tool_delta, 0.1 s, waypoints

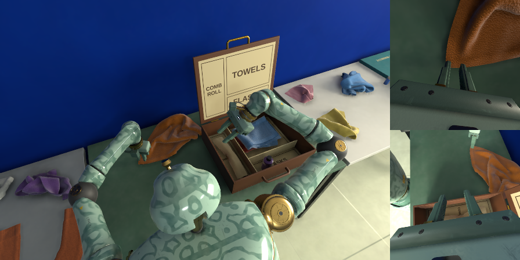R 83 704 579, -66 74 -15, -37 -14 92, 40. L -298 888 604, -2 100 5, 99 2 -13, 20. Base. Camera 924, -3 75 66, 100 5 0

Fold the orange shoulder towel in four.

R500500500500500500500 L497497490499500514516 B500500500
